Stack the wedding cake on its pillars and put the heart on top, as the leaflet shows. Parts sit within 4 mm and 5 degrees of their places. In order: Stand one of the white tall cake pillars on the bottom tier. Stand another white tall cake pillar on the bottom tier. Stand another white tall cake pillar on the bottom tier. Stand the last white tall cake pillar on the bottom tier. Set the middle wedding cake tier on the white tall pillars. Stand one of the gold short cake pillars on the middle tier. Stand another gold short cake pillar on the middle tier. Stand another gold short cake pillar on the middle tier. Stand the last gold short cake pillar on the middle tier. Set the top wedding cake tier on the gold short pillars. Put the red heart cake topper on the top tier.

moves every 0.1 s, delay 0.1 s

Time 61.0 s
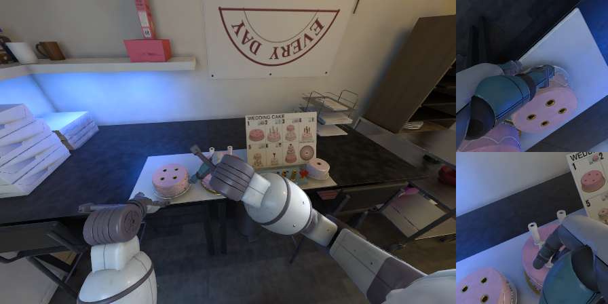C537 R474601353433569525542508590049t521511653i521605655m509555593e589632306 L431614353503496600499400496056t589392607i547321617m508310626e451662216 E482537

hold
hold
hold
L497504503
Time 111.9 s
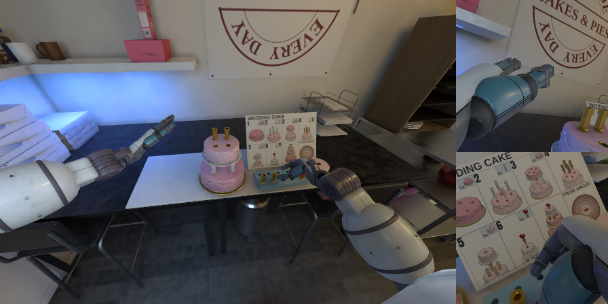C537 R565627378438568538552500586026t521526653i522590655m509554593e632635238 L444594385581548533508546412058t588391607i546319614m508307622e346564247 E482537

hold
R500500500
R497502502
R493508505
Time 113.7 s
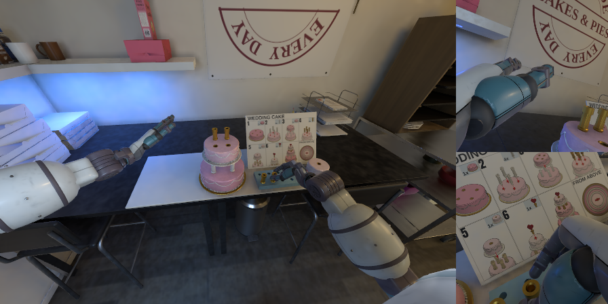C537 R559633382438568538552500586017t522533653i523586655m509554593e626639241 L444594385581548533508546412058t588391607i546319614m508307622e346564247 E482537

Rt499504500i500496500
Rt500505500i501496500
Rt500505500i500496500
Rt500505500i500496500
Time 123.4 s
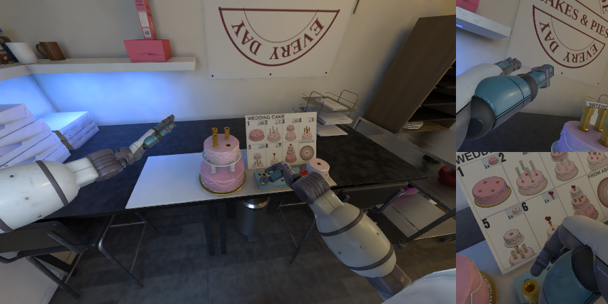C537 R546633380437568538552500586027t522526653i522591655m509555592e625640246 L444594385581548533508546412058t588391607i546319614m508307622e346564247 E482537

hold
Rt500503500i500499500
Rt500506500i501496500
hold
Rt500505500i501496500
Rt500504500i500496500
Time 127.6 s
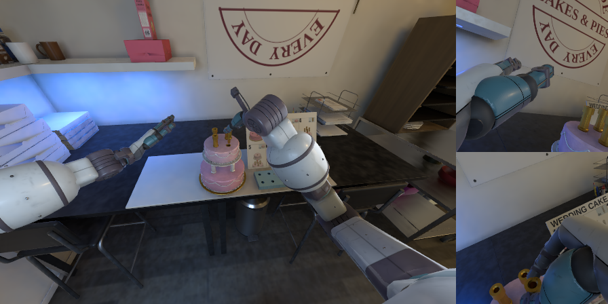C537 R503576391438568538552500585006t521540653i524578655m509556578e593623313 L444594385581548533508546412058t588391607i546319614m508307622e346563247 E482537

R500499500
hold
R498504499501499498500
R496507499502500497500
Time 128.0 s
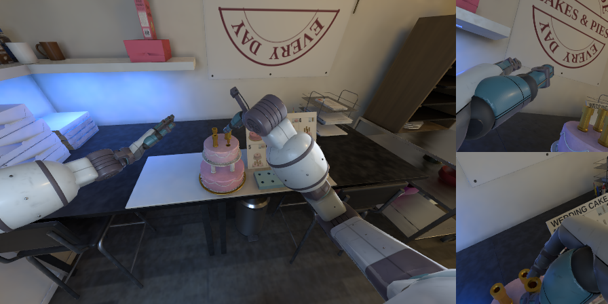C537 R502575391437568538552500585006t521541652i524578655m509556578e593624313 L444594385581548533508546412058t588391607i546319614m508307622e346563247 E482537

R497508499502500497500
R499508499
R500509500501500500500
R500510500
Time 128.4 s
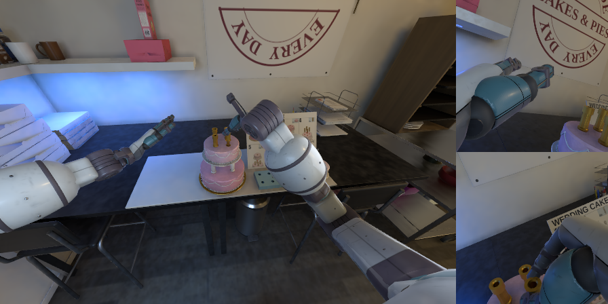C537 R501579390440569539552496586006t521540652i524578655m509556578e594625311 L444594385581548533508546412058t588391607i546319614m508307622e346563247 E482537

R500512500
R500512500
R500508500
R500503500
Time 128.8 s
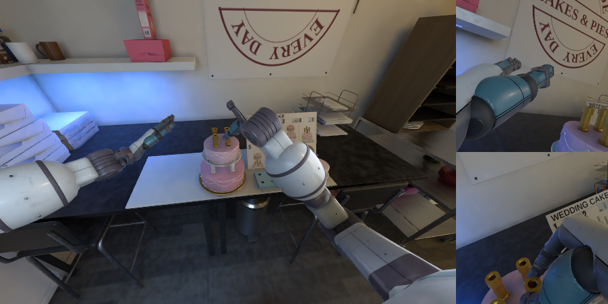C537 R501584390440569540552496586006t521540652i524578655m509556578e595627308 L444594385581548533508546412058t588391607i546319614m508307622e346563247 E482537

hold
hold
Rt502510498i501490497
Rt501504499i501496499
Rt500499500i500501500
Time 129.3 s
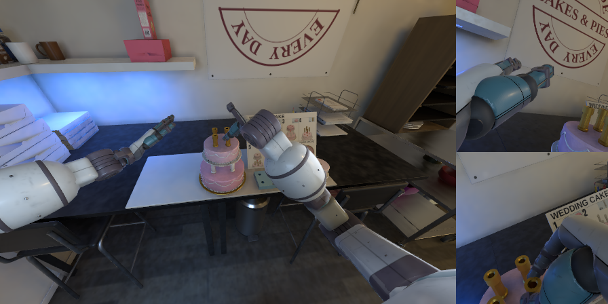C537 R501584390440569540552496585007t521540653i523578655m509556578e595627308 L444594385581548533508546412058t588391607i546319614m508307622e346563247 E482537

hold
Ri500501500
Rt500499500
Rt500498500i499502500
Rt500493500i499506500m500499504
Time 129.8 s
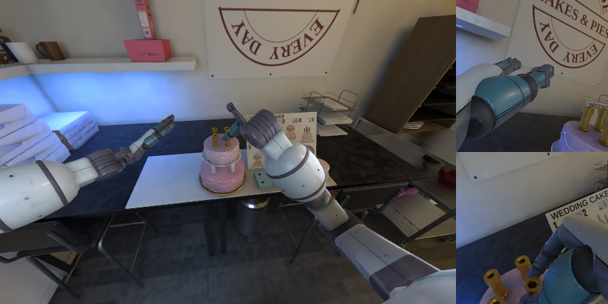C537 R501584390440569540552496585010t521538653i524580655m509556578e595627308 L444594385581548533508546412058t588391607i546319614m508307622e346563247 E482537

Rt500493500m500499507
Rm500501508
Ri500501500m500500508
Rm500499506
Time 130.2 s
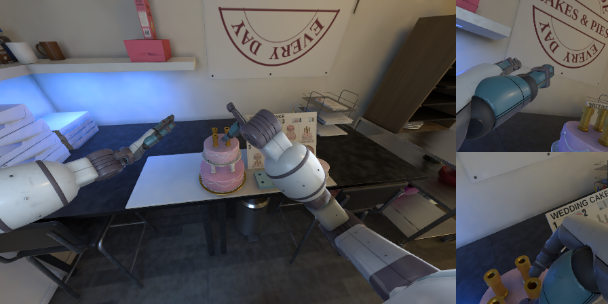C537 R501584390440569540552496585019t521531653i523586655m509556586e595627308 L444594385581548533508546412058t588391607i546319614m508307622e346563247 E482537

R500499499t501498501m500499505
R504492497t500495501i499504500m499499504
R510483495t501498501i500501500
R522482492t500496500i499504500e516490501
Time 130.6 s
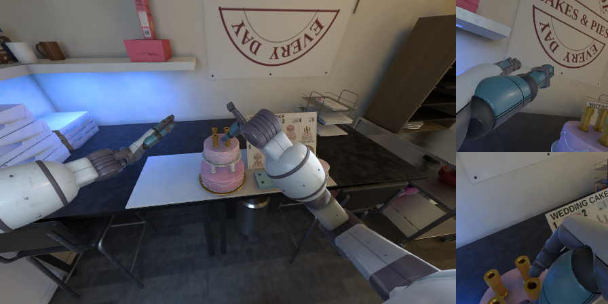C537 R502582390440569540552496585022t521528654i522588655m509554592e596626309 L444594385581548533508546412058t588391607i546319614m508307622e346563247 E482537

R534488489t500494500i499506500e529491491
R545494486t500491500i499509500
R551498485t500489500i499511500
R553502487t500489500i500511500
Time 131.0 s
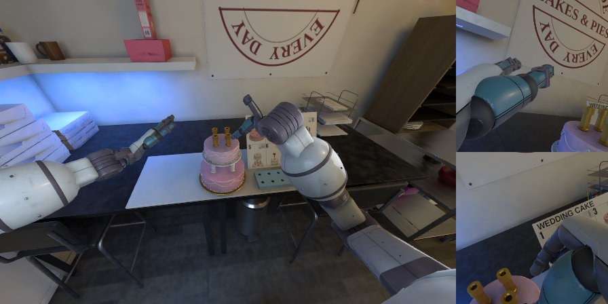C537 R518577385440569540552496585033t521521654i522595655m508554593e611624302 L444594385581548533508546412058t588391607i546319614m508307622e346564247 E482537

R553505490t500488500i500511500
R553509497499499500500t500488500i500511500
R552513502499498501500t500488499i500511499
R552516506t500489499i500511499
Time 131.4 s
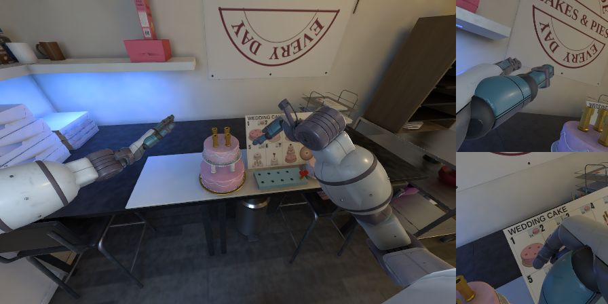C537 R540580382439569539551496586054t521507654i521609655m508554593e627624284 L444594385581548533508546412058t588391607i546319614m508307622e346564247 E482537

R552517507500499501500t500489500i500511500
R552517507500498501500t500490501i500511500
R552517507500498501500t500489499i500510498
R552517507500499501500t500492498
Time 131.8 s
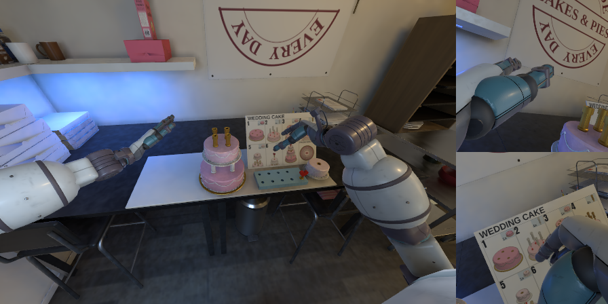C537 R559586384437568537548497588074t521495653i521623655m508554593e633626270 L444594385581548533508546412058t588391607i546319614m508307622e346564247 E482537

R551518508500499501500
R551518508500498501500
R552517507500498501500i500505498
R552517507500499501500
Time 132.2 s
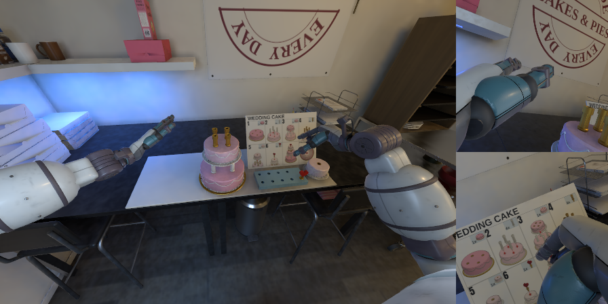C537 R581593387435567534545498589082t521487652i521624654m508554593e637627257 L444594385581548533508546412058t588391607i546319614m508307622e346564247 E482537

R551517507500499501500
R551517507500498501500
R551517508501498501500
R552517508500499501500
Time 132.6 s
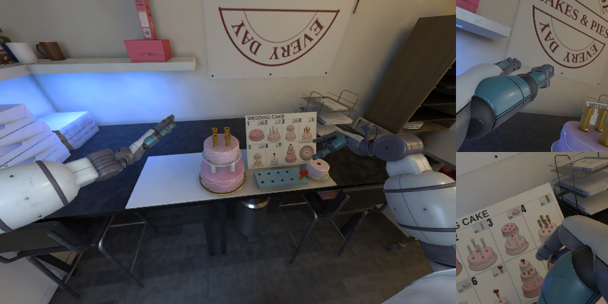C537 R603600390433566532542499591082t521487651i521624654m508554593e639627251 L444594385581548533508546412058t588391607i546319614m508307622e346564247 E482537

R551518507500499501500
R551517507500498501500
R550518507
R545520508500499501500
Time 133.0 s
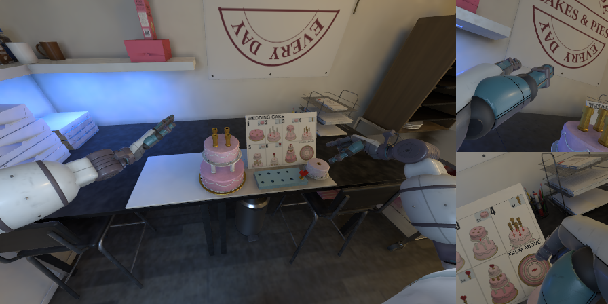C537 R627608393430565530539500592082t521487651i521624654m508554593e642624250 L444594385581548533508546412058t588391607i546319614m508307622e346564247 E482537

R536525508500499500500
R520530507500499500500
R504533506
R494531505
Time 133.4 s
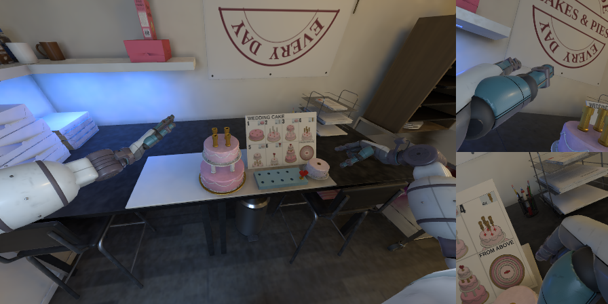C537 R640619396429564528537500593082t521487651i521624654m508554593e640625252 L444594385581549533508546412058t588391607i546319614m508307622e346564247 E482537

R492524504
R494514502
hold
hold
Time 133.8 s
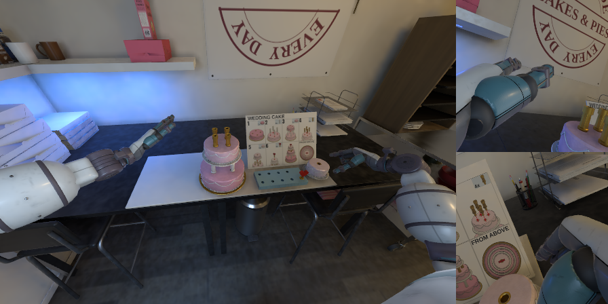C537 R638627398429564529538500593082t521487651i521624654m508554593e638627252 L444594385581548533508546412058t588391607i546319614m508307622e346564247 E482537

hold
R500500500
Ri501505499m500500504
Ri504506498m500501521
Ri507505499m498524548
